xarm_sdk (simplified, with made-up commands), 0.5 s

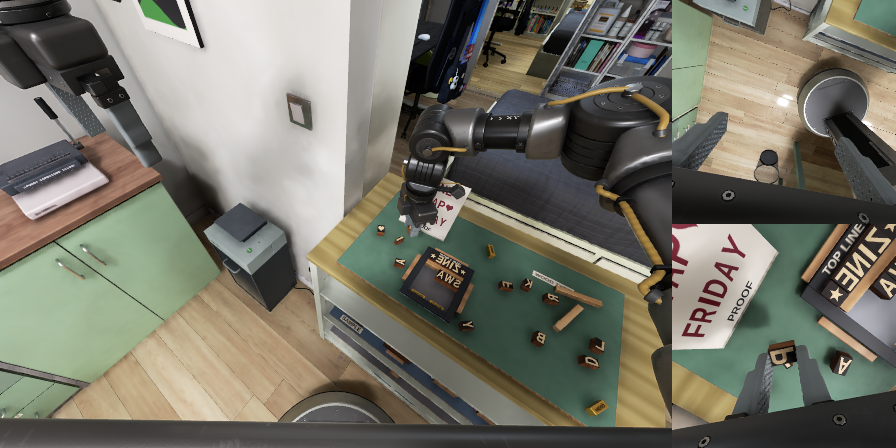R 574 -196 80, 2 -7 -100, -98 -20 -1, 25. L 409 271 449, 0 0 -100, -52 -86 0, 110. Camera 127 1 631, 64 1 -77, 1 -100 0
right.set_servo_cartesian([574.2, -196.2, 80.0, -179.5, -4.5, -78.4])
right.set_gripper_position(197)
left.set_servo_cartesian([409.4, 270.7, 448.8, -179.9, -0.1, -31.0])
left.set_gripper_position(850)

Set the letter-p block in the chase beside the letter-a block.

right.set_servo_cartesian([476.9, -240.4, 68.8, -180.5, -5.5, -125.0])
right.set_gripper_position(104)
left.set_servo_cartesian([409.7, 270.5, 449.2, -179.9, -0.1, -31.0])
